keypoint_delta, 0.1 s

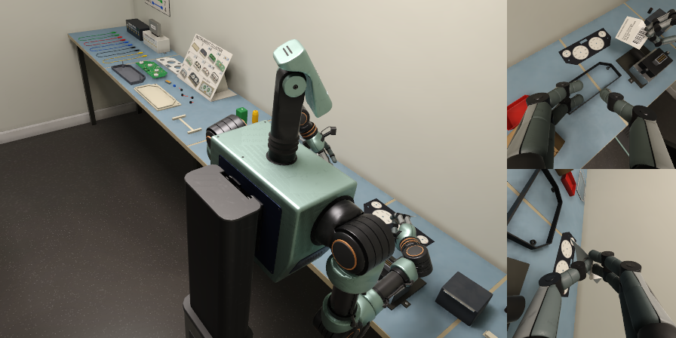R 534 912 1024, 7 23 97, 20 -96 21, 0, tips 0 -5 144, 12 4 146, -12 6 146. L 331 825 1212, 61 79 -4, -6 0 -100, 24, tips 0 21 146, 12 -20 146, -12 -19 146. Base. Camera 1924, 4 58 81, 100 -6 0

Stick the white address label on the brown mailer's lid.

R498500502501500499501500499t500517490i500486493m500485493 L500500500500500495501500504t500500500i500500500m500500500 B500500500
